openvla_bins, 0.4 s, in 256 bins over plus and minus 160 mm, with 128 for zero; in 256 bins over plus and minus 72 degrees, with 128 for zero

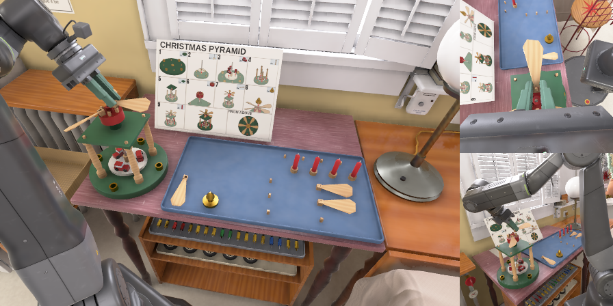R -286 -131 669, 53 67 51, -20 69 -70, 12. Base. Camera 643, 1 -71 -70

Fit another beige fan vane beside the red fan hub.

128 129 133 125 128 127 20 128 128 128
